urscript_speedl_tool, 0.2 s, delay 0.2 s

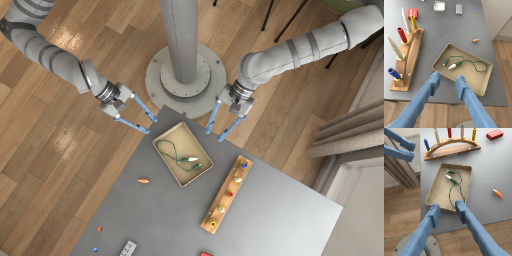R -156 912 197, 60 70 -39, -55 0 -84, 30. L 66 906 167, -41 69 -59, -83 0 56, 30. Camera 1826, -1 98 20, 100 1 0

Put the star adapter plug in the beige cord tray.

halt
